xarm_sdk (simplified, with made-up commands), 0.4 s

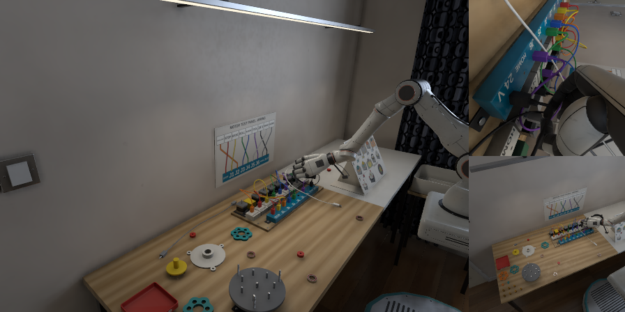R 782 -72 77, 82 -17 -55, 22 97 3, 0, tips 24 55 155, 26 78 157, 9 62 105, -14 57 94, -31 55 84. Base. Camera 191 1267 717, 57 -75 -35, -80 -61 1
arm.set_servo_cartesian([782.0, -72.1, 77.1, 177.1, 56.3, 164.8])
arm.set_gripper_position(0)
arm.move_thumb(24.0, 54.7, 154.5)
arm.move_index(26.0, 77.8, 157.2)
arm.move_middle(8.8, 61.8, 105.4)
arm.move_ring(-14.4, 57.3, 94.3)
arm.move_little(-30.7, 55.3, 84.4)
base.move(0.0, 0.0, 0.0)

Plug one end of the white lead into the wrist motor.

arm.set_servo_cartesian([780.6, -73.3, 66.4, 177.1, 56.3, 164.7])
arm.move_thumb(24.2, 55.4, 153.9)
arm.move_index(26.3, 74.6, 156.8)
arm.move_middle(8.7, 61.3, 105.4)
arm.move_ring(-14.4, 57.3, 94.2)
arm.move_little(-29.8, 55.4, 83.9)
